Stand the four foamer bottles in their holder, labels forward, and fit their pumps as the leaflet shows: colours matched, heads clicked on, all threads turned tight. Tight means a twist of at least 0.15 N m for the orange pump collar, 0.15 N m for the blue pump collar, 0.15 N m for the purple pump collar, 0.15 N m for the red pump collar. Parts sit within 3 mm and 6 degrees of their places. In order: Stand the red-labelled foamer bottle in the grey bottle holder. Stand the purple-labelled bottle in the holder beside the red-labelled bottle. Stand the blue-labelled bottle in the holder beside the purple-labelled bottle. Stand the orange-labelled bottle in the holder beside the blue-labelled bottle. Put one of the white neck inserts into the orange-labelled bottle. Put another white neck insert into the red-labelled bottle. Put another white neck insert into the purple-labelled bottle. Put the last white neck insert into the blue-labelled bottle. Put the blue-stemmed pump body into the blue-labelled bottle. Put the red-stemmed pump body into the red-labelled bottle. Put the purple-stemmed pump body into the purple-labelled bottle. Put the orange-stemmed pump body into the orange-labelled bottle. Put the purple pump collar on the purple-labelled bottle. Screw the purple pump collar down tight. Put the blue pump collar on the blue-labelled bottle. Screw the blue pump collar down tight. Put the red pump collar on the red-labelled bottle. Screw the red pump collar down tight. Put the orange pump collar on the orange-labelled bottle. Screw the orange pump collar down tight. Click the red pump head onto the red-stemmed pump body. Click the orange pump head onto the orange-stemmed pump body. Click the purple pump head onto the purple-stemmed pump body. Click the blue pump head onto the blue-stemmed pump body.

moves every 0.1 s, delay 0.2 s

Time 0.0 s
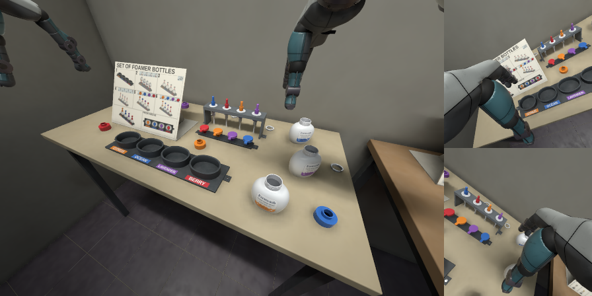C539 R541529340500600500533500594119t521486652i530630654m506630655e631502262 L403518341500600501467501406119t521514652i530370654m506370654e327539261 E519539

hold
R500498500e500503502 L500498500
R500493499e499508507 L500493499e501497503
R500486499e497509509 L500487499e501492504
R499481500e496506510 L500481499e501488505
R499478500e495502510 L500479500500500500500e501484505
R499475500e495497508 L500475500e501480504
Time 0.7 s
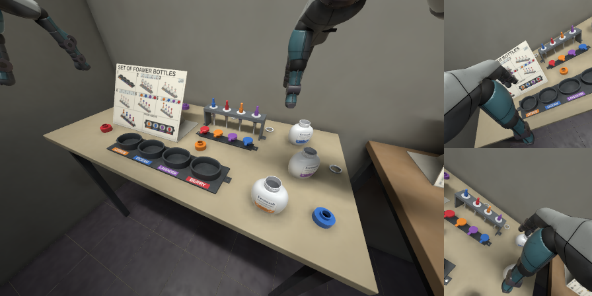C539 R541528340499600500533500595119t521486652i530630654m506630655e631508265 L403518342500600501467501406119t521514652i530370654m506370654e328540263 E519539

R500476499e495493505 L500476500e501479502
R500481499e496492503 L500481499e500481500
R500483500e497491503 L500483500e500483500
R500481501501500500500e496491503 L500481500e500482501
R500481501e497490502 L500481501e500482500
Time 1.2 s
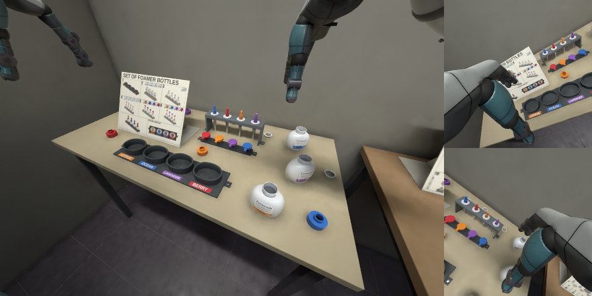C539 R542527343499600500533500595119t521486652i530630654m506630655e630516270 L404516344500600501467501406119t521514652i530370654m506370654e329541267 E519539

R500481500e496490502 L500481500e500481500
R500482499e496489502 L500482500e499482499
R500482500e496490503 L500481500e500482500
R500483500e497489503 L500483500e500484500
R499482500e496489502 L500482500e500483500
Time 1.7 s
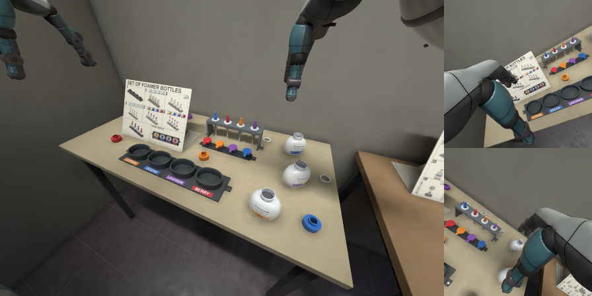C539 R542527345499600501533499594119t521486652i530630654m506630655e629521274 L404516346500600501467501406119t521514652i530370654m506370654e330541269 E519539

R500482500e496489503 L500482500e499483499
R500482500e495490503 L500482500e499482499
R500483500e495491502 L500482500e499483499
R500484500e496490501 L501484500e499484499
R500485500e496491501 L501485500e499485499
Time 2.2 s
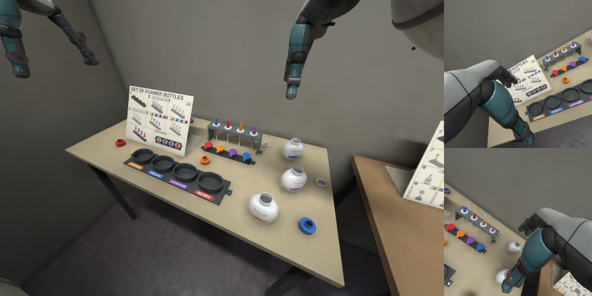C539 R543526347499600501533499595119t521486652i530630654m506630655e628525276 L405516348500600501467501406119t521514652i530370654m506370654e331541271 E519539

R500484500e495491501 L500484500e499485499
R500484500e494491502 L500483501e499483499
R500482501e494492503 L500482501e500481499
R500484501e493495504 L501484501e499482499
R500490501499500500500e493500504 L501489501e500487499
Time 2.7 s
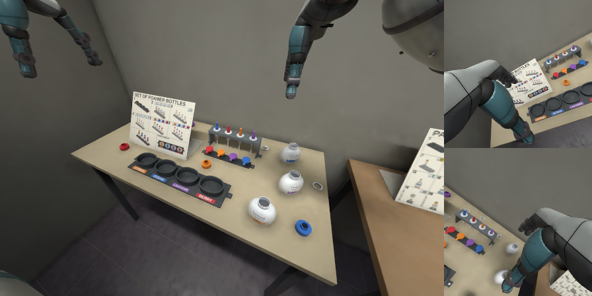C539 R544527349499600501533499594119t521486652i530630654m506630655e626529279 L406517351500600501467501406119t521514652i530370654m506370654e332541273 E519539

Re494504503 Le500492499
R500500501 L500499501
hold
hold
hold
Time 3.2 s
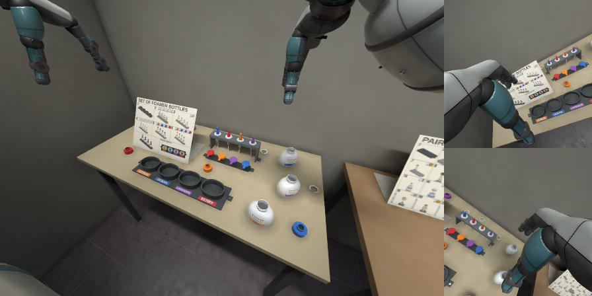C539 R545532352499600500533500595119t521486652i530630654m506630655e625537283 L407521354500600501467501406119t521514652i530370654m506370654e332543275 E519539

hold
R501499503500498500500
R503500508500495500500e505495495
R506500515500489500500e511490489
R509500521500484500500e514485485
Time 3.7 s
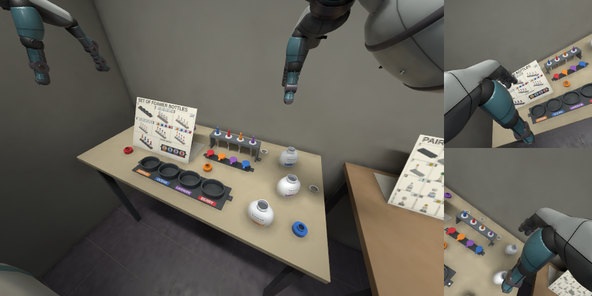C539 R545531353499600500531500595119t521486652i530630654m506630655e625537283 L407521353500600501467501406119t521514652i530370654m506370654e332543275 E519539

R512499527500480500500e513489486
R513499531500478501500e509500491
R513500534501476501500e504509497
R512500534501476501500e500511501
R511500531501478501500
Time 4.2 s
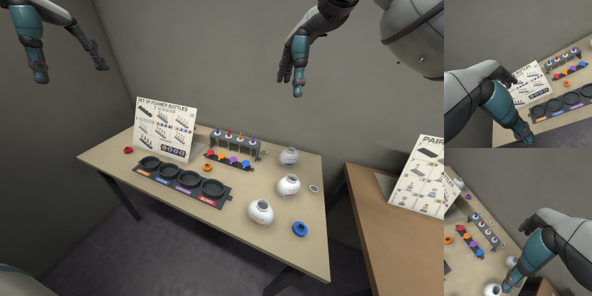C539 R550531365500600499500501600119t521486652i530630654m506630655e629532278 L407520353500600501467501406119t521514652i530370654m506370654e332543275 E519539

R510500526501481501500
R508501519501487500500
R505499512501492500500
R502499505500496500500
hold
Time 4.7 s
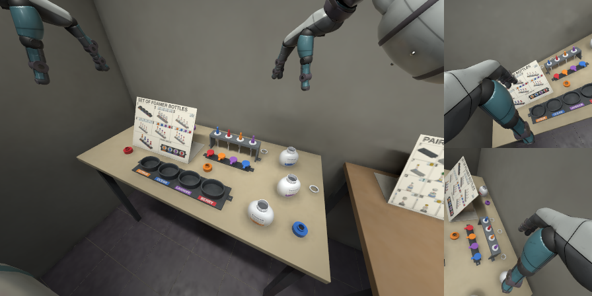C539 R555531378500600500468500595119t521486652i530630654m506630655e628536280 L407520353500600501467501406119t521514652i530370654m506370654e332543275 E519539

hold
L505500502500499500500
L511500505499498500500
L522500510499495500500
L532500515500493500500
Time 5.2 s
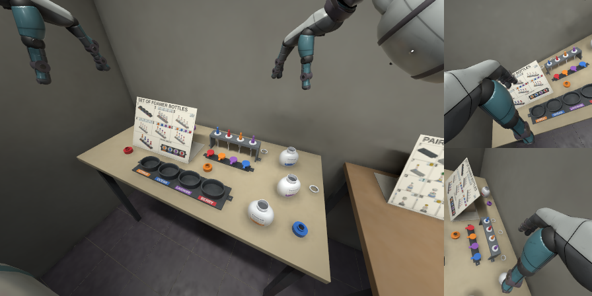C539 R555531379500600500466500594119t521486652i530630654m506630655e627537281 L408520354500600501468501405119t521514652i530370654m506370654e332542275 E519539

L541500519500491500500
L546500522500490500500
L549500523500489500500
L549501523501489500500e523447520
L549501523501488500500
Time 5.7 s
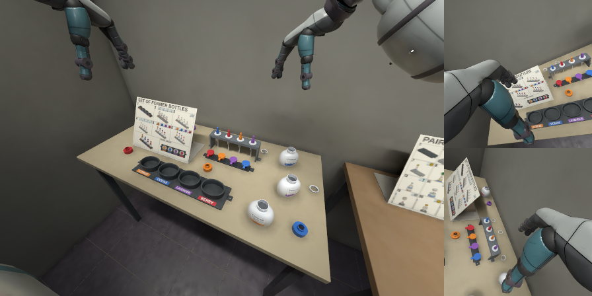C539 R555531379500600500466500594119t521486652i530630654m506630655e627536281 L426520362499600499481499402119t521514652i530370654m506370654e336523279 E519539

L549501523501489500500
L549500523501489500500
R500500500 L549500523501489499500
L549500523501489499500
L548500523501489500500e547462526
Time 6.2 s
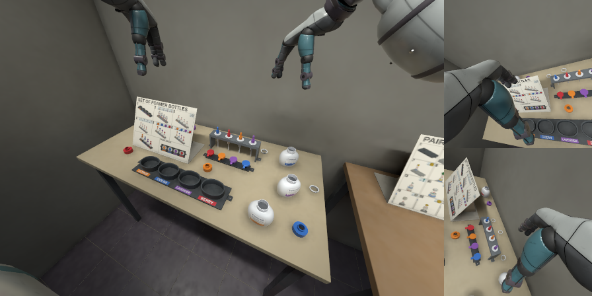C539 R555531379500600500466500594119t521486652i530630654m506630655e627536281 L451521374499600499501499400119t521514652i530370654m506370654e351495290 E519539

L544500521501490500500
L538501518501491500500
L527500513501494499500
L517500508501496499500
hold
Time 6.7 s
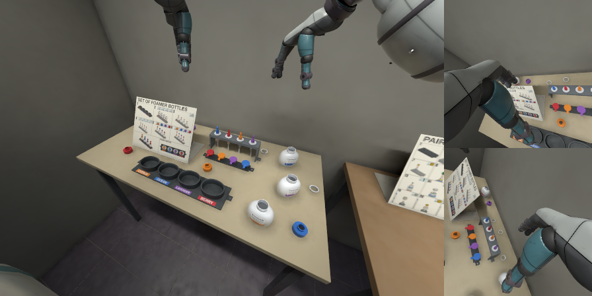C539 R555531379500600500466500594119t521486652i530630654m506630655e627536280 L472521384499600499518500402119t521514652i530370654m506370654e374476302 E519539

L501500501
L499500500500500500500
hold
hold
hold
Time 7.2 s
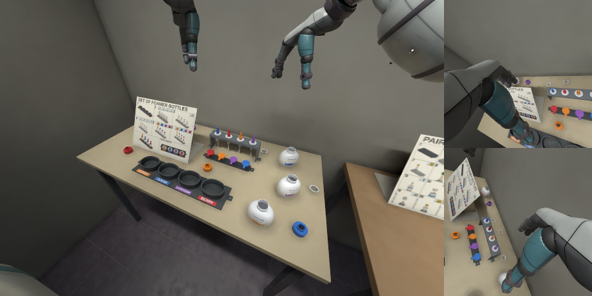C539 R555531379500600500466500594119t521486652i530630654m506630655e627536281 L476521385499600500521500402119t521514652i530370654m506370654e379473304 E519539

B500502500
B501505500
B501508499
B501510499
B501512499
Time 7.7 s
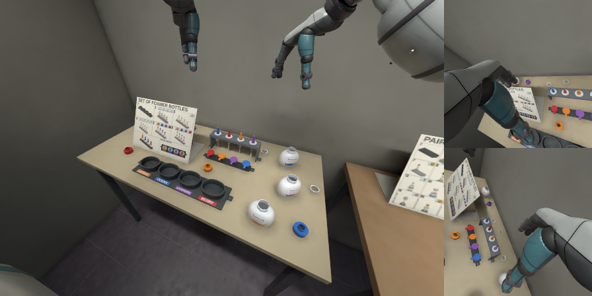C539 R555531379500600500466500594119t521486652i530630654m506630655e627536281 L475520385499600500520500402119t521514652i530370654m506370654e379473304 E519539

B502515499
B502517498
B502520497
B502522497
B503524498
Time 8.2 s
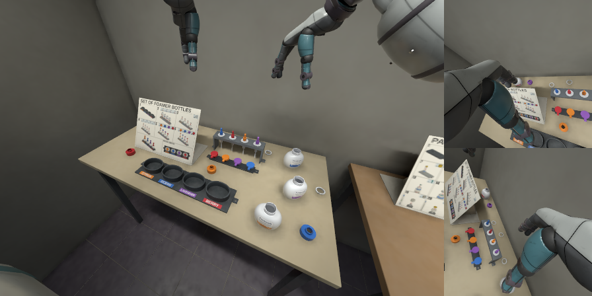C539 R555531379500600500466500594119t521486652i530630654m506630655e628536280 L475521385499600500520500402119t521514652i530370654m506370654e380473304 E519539

B503526498
B503528497
B503530497
B504532497
B504534497
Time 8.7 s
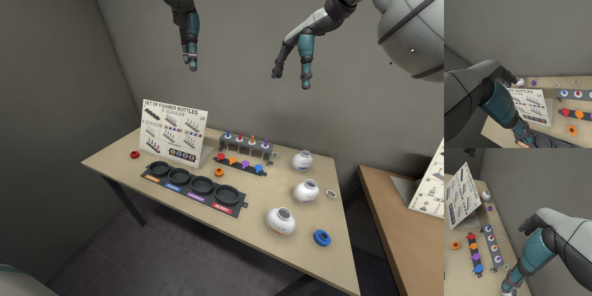C539 R555531379500600500466500594119t521486652i530630654m506630655e628536280 L475521385499600500520500402119t521514652i530370654m506370654e380473303 E519539

B504536496
B504537496
B504538496
B505539496
B505540496
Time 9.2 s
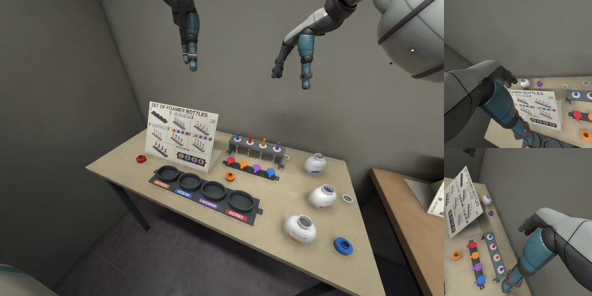C539 R555531379500600500466500594119t521486652i530630654m506630655e629536280 L475521385499600500520500402119t521514652i530370654m506370654e381473303 E519539

B505541496
B504542496
B505543496
B505543495
B505543495
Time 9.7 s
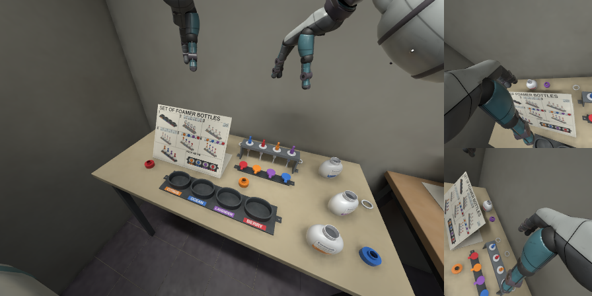C539 R555531379500600500466500594119t521486652i530630654m506630655e629536280 L475521385499600500520500402119t521514652i530370654m506370654e381473303 E519539

B505543495
B505543496
B505543496
B505543496
B505543496
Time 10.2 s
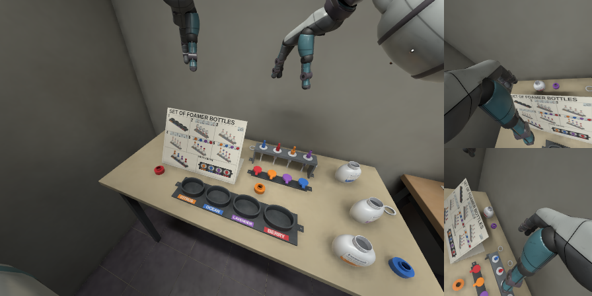C539 R555531379500600500466500594119t521486652i530630654m506630655e629536280 L475521385499600500520500402119t521514652i530370654m506370654e381473303 E519539

B505542496
B504541496
B504540496
B504539496
B505537496
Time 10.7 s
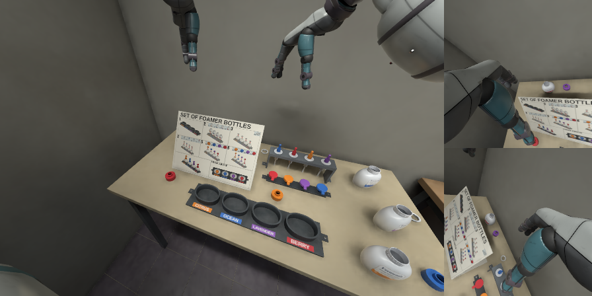C539 R555531379500600500466500594119t521486652i530630654m506630655e629536280 L475521385499600500520500402119t521514652i530370654m506370654e381473303 E519539

B504536496
B504535496
B504534497
B504531497
B503529497
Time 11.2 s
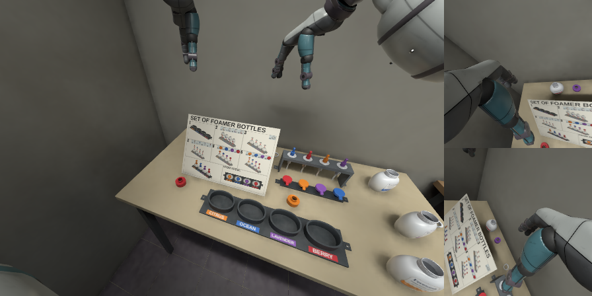C539 R555531379500600500466500594119t521486652i530630654m506630655e629536280 L475521385499600500520500402119t521514652i530370654m506370654e380473303 E519539

B503528497
B503526497
B503523498
B502521498
B502519498
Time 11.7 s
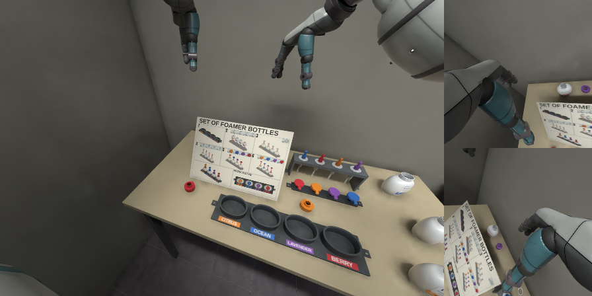C539 R555531379500600500466500594119t521486652i530630654m506630655e628536280 L476521385499600500520500402119t521514652i530370654m506370654e380473303 E519539

B502517498
B502514499
B501511499
B501509499
B501507499
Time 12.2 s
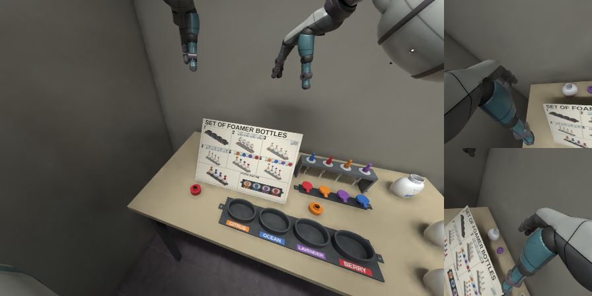C539 R555531379500600500466500594119t521486652i530630654m506630655e628536280 L475521385499600500520500402119t521514652i530370654m506370654e380473304 E519539

hold
hold
hold
hold
hold
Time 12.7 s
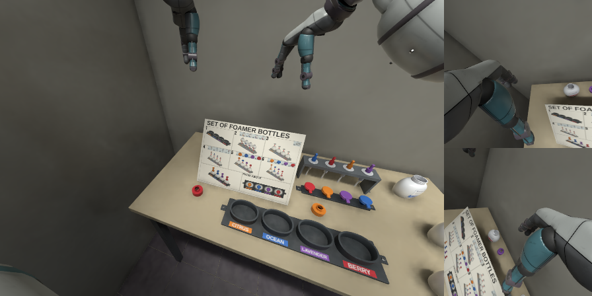C539 R555531379500600500466500594119t521486652i530630654m506630655e627536280 L475521385499600500520500402119t521514652i530370654m506370654e379473304 E519539

hold
hold
E488502
E461505
E427510
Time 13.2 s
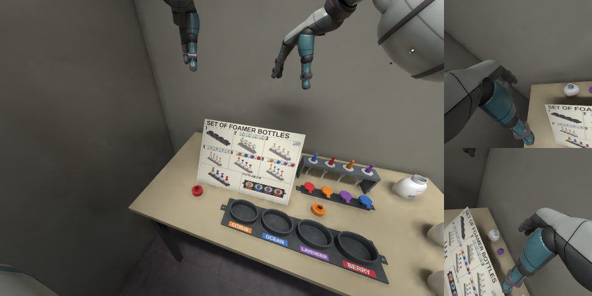C539 R555531379500600500466500594119t521486652i530630654m506630655e627536281 L475521385499600500521500402119t521514652i530370654m506370654e379473304 E519539

E400513
E389515
E400513
E430510
hold
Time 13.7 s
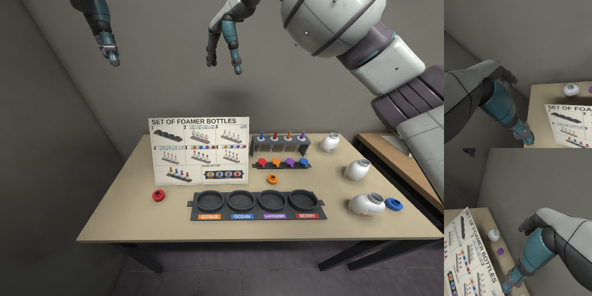C542 R492530389500600500432500574119t521486652i530630654m506630655e596535327 L416519364499600499557500418119t521514652i530370654m506370654e359472252 E496542

hold
hold
hold
hold
hold
hold
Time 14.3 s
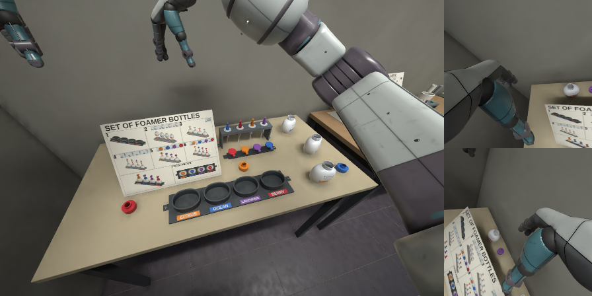C544 R462529385500600500420500560119t521486652i530630654m506630655e576535344 L392519347500600499571500430119t521514652i530370654m506370654e357471226 E486544

hold
Ri502500500m501500500
Ri503500500m502500500
Ri503500500m503500500
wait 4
R495503502500498500500t500501500i500496501m500499500
R489507505500496500500t500504501i500493501m500495500
R479514509500493500500t500507501i500490501m500492500
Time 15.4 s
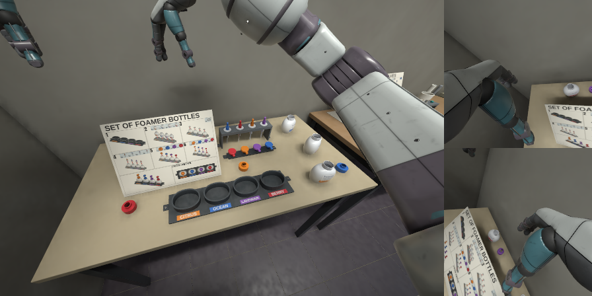C544 R462529385500600500420500560119t521486652i533629654m509630655e576535344 L392519347500600499571500430119t521514652i530370654m506370654e357471226 E486544

R469520513500490500500t500509501i501490500m500490500
R459526517500487500500t500511501i501490500m500490500
R454529519500485500500t500511500i500490500m500489500
R453530520500485501500t500511500i500490500m500489500
R453530520501485501500t500511500i500491500m500489500
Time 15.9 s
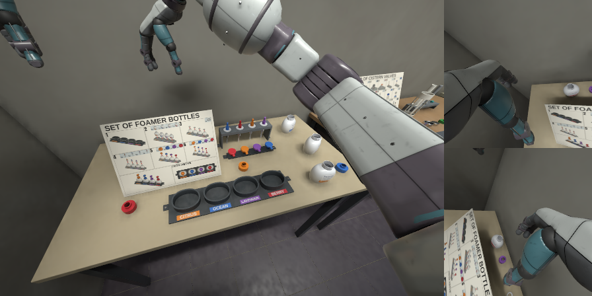C544 R448538391500600500411500545097t522498653i534614655m509618654e565538345 L392519347499600499571500430119t521514652i530370654m506370654e357471226 E486544

R453530520501484501500t500504500i500496500m500495500e452506498
R452530519501484501500t500504500i500497500m500495500
R452530520501484501500t500503500i500499500m500497500
R453529520501485500500
R457526519502486500500t500503500i500498500m500498500
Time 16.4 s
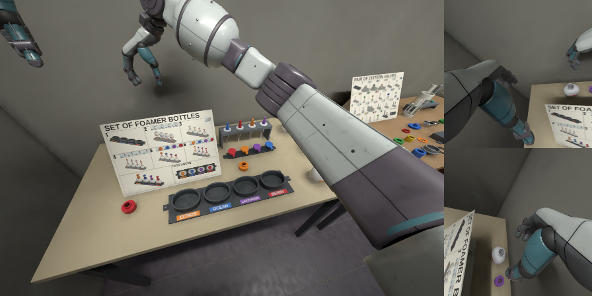C544 R424553402500600499402500519075t522510653i534604655m509606654e540542345 L392519347499600499571500430119t521514652i530370654m506370654e357471226 E486544

R462522516502488501500t500511499i500494499m500494499e440483482
R473516511501491501500t499500500i500500499m500499500e454481482
R484509507501495500500t500498500i500502500e468483486
R494504504502498500500t500495500e486494494
Re497499499
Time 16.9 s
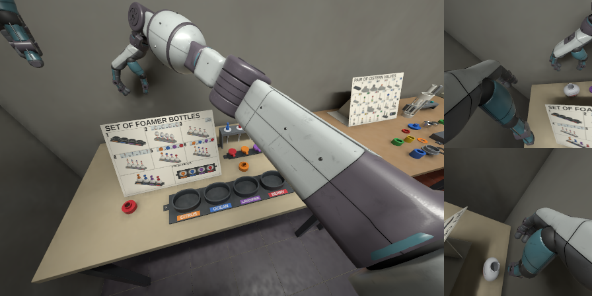C544 R405565409499600499400499498065t521516653i534601654m509601654e510536337 L392519347500600499571500430119t521514652i530370654m506370654e357471226 E486544

Rm500501500
hold
hold
hold
Re503492502
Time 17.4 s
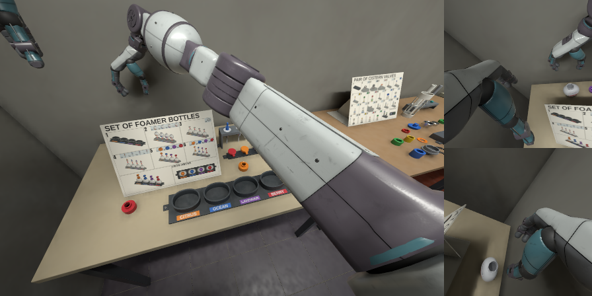C544 R404566410499600501400499497070t521513653i534603655m509603654e505535335 L392519347500600499571500430119t521514652i530370654m506370654e357471226 E486544

Re505487502
Re505486502
Re504487501
Re503487501
R500500500e503486500
